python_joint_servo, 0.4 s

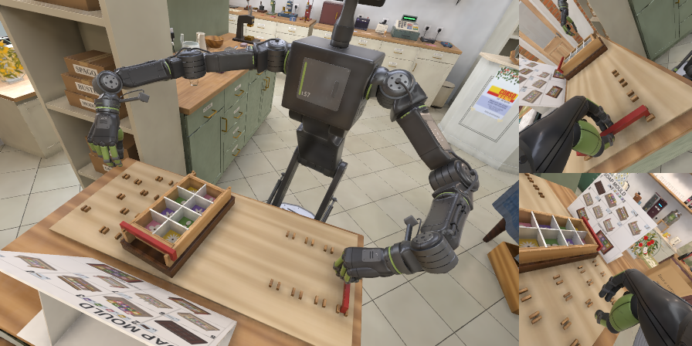R joints 79 45 -76 41 108 -63 -52, 638 -400 142, 0 0 -100, 78 63 0, 22, tips 15 28 124, 24 65 126, 7 65 126, -10 40 66, -21 39 59. L joints 43 52 -40 73 97 -77 -72, 496 332 48, 0 0 -100, -24 97 0, 8, tips 15 -35 124, 24 -58 126, 6 -58 125, -10 -40 63, -21 -40 57. Torso joints 462. Base. Camera 936 269 647, -67 -37 -64, -55 83 10
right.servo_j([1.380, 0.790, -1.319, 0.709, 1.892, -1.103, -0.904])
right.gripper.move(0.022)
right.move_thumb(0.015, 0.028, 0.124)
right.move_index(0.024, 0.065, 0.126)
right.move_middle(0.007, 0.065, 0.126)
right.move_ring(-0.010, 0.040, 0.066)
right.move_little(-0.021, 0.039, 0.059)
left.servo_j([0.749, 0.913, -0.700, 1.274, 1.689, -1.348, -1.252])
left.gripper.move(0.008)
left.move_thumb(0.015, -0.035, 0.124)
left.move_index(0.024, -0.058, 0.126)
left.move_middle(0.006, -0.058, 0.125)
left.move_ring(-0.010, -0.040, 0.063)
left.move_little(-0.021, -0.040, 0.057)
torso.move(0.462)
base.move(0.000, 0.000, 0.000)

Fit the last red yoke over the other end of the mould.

right.servo_j([1.379, 0.790, -1.318, 0.709, 1.893, -1.103, -0.905])
right.move_middle(0.007, 0.066, 0.126)
left.servo_j([0.773, 0.970, -0.713, 1.475, 1.654, -1.276, -0.954])
left.gripper.move(0.000)
left.move_thumb(0.016, -0.042, 0.121)
left.move_index(0.023, -0.052, 0.123)
left.move_middle(0.006, -0.054, 0.123)
left.move_ring(-0.010, -0.040, 0.058)
left.move_little(-0.021, -0.041, 0.054)
